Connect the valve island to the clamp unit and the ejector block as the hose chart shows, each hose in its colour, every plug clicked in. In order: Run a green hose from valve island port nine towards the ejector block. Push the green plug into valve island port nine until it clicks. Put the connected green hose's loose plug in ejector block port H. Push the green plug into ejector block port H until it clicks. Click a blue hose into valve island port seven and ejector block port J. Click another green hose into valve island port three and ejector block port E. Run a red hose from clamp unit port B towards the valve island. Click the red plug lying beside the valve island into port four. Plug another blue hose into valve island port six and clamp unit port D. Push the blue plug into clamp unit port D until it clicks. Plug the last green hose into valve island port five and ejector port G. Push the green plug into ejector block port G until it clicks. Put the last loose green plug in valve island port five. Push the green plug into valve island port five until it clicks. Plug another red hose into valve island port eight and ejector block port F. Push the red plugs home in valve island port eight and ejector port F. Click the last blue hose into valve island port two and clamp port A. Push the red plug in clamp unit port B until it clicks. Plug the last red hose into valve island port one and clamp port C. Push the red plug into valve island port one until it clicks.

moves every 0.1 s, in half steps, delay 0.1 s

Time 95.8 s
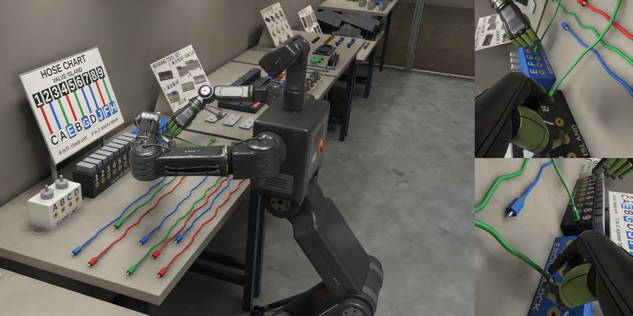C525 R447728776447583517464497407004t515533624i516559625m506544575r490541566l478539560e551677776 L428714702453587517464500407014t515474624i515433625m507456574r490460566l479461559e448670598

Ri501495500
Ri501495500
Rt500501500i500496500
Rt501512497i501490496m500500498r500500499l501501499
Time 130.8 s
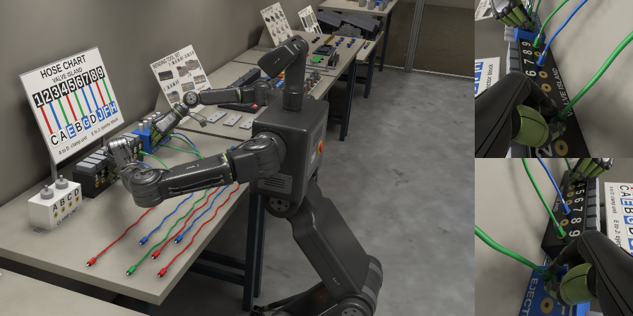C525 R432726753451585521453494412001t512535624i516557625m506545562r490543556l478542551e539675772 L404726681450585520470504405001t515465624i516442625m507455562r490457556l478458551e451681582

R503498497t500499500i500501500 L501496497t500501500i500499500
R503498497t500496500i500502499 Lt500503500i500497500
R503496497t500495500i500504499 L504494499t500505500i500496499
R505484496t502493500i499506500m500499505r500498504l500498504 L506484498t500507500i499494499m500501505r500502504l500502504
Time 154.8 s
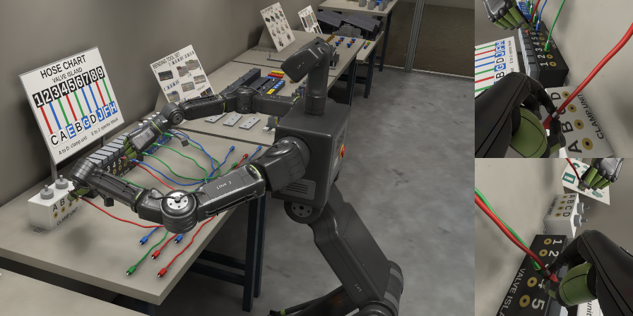C525 R415716687439576520464495407001t516537624i516560625m506545563r490543556l478542551e517673736 L387715619439576524464500407003t518466606i519442608m506454562r490457556l478459551e473682558

R495518504e493506488 L496514501t501489495i502509496
Re496498495 L502502499t500493497i501506498r500499499
Lt500494497i500505498
R504498500
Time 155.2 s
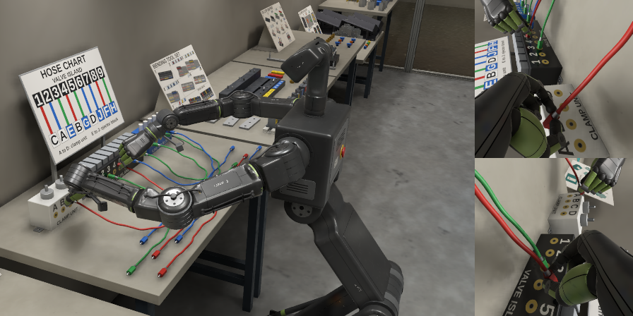C525 R413719687439576520464495407001t516537624i516560625m506545563r490543556l478542551e516674735 L386718620439576523464500407003t518466607i519442608m506454562r490457556l478459551e473683560

hold
hold
hold
hold
R503502501499498496500 L501508504499498498500
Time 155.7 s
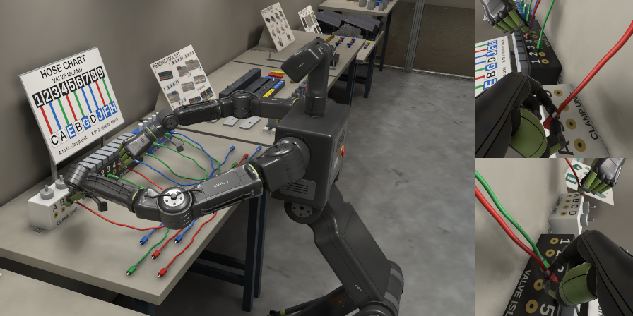C525 R413719687439576520464495407001t516537624i516560625m506545563r490543556l478542551e516674735 L386718620439576523464500407003t518467607i518442608m506454562r490457556l478459550e473683560

R503510501497498493500 L501524504498498494500
R503518501496500489500 L500540504497496493500
R503524503495500487500 L498548505496496491500
R503524503496500489500 L500540504497498493500
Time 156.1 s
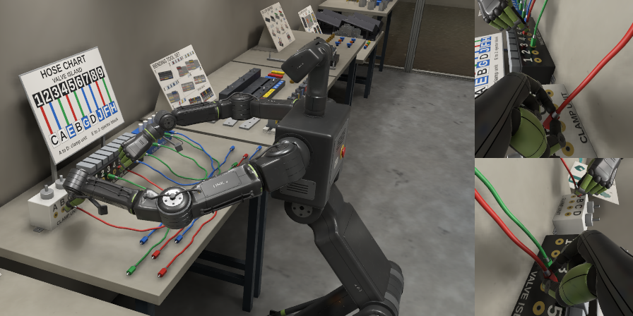C525 R413723687445581517464495407001t516537624i516560625m506545563r490543556l478542551e515676732 L385726620443580520466500406003t518467607i518442608m506454562r490457556l478459550e472685564

R501520504 L500526504
R496510501499500498500 L497512503
R494502502 L495502504
R491498505 L493496505
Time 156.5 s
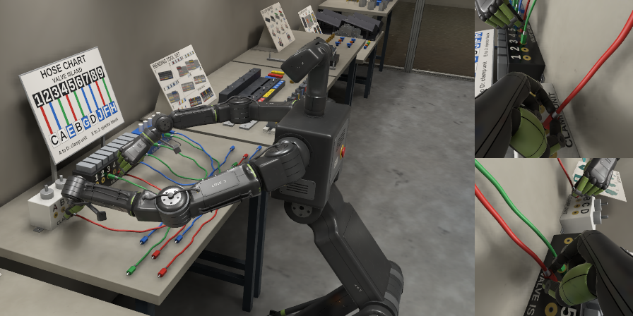C525 R412727688447583516464496407001t516537624i516560625m506545563r490543556l478542551e514678730 L384731621444581520467500406003t518467607i518442608m506454562r490457556l478459550e471686568

R491498505 L493494505
R495496504 L493494505
R496496506 L493492505501498502500t500492496i501507497
R497498508 L495490504t500491496i501508496
